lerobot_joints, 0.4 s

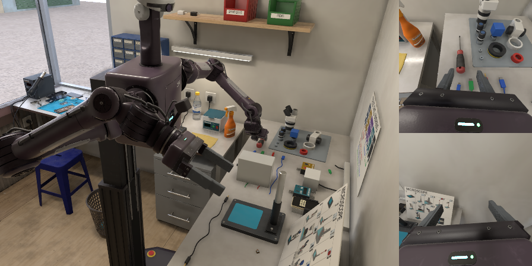R joints 102 128 -62 140 -57 3 -79, 399 -439 528, 90 -6 -42, 2 -98 19, 110. L joints 56 75 -92 89 -50 -57 -6, 424 600 96, 20 73 -66, 96 -26 0, 54. Torso joints 828. Base. Camera 485 -969 904, -22 86 -46, 96 27 3
{"right_j1.pos": 102.1, "right_j2.pos": 128.2, "right_j3.pos": -62.4, "right_j4.pos": 140.0, "right_j5.pos": -57.4, "right_j6.pos": 2.6, "right_j7.pos": -79.2, "right_grip.pos": 100, "left_j1.pos": 56.0, "left_j2.pos": 75.0, "left_j3.pos": -92.1, "left_j4.pos": 89.1, "left_j5.pos": -49.9, "left_j6.pos": -56.7, "left_j7.pos": -6.3, "left_grip.pos": 49, "t1.pos": 828.1, "forward.pos": 0.0, "left.pos": 0.0, "turn_left.pos": 0.0}

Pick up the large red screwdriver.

{"right_j1.pos": 102.1, "right_j2.pos": 128.3, "right_j3.pos": -62.5, "right_j4.pos": 140.1, "right_j5.pos": -57.3, "right_j6.pos": 2.6, "right_j7.pos": -79.3, "right_grip.pos": 100, "left_j1.pos": 54.4, "left_j2.pos": 71.1, "left_j3.pos": -92.4, "left_j4.pos": 79.8, "left_j5.pos": -50.1, "left_j6.pos": -54.7, "left_j7.pos": -2.9, "left_grip.pos": 49, "t1.pos": 828.4, "forward.pos": 0.0, "left.pos": 0.0, "turn_left.pos": 0.0}
